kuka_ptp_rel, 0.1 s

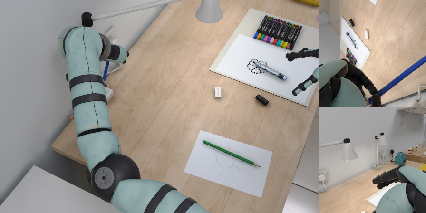R joints 80 43 -32 139 80 -126 162, 494 -23 283, 35 69 -63, 93 -36 12, 81, tips 13 -10 103, 18 89 104, 3 90 105. L joints 84 60 -27 55 118 -89 -95, 750 348 228, 81 5 -58, 20 91 36, 0, tips 15 -30 90, 16 -45 92, 5 -37 56. Torso joints 123. Camera 3 440 910, 61 -18 -77, -30 -95 -1

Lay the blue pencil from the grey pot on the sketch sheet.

R: PTP_REL {A1 0.03, A2 0.00, A3 -0.02, A4 0.02, A5 0.03, A6 -0.04, A7 0.06}
L: PTP_REL {A1 -1.94, A2 1.34, A3 0.18, A4 4.61, A5 -0.05, A6 1.18, A7 3.11}
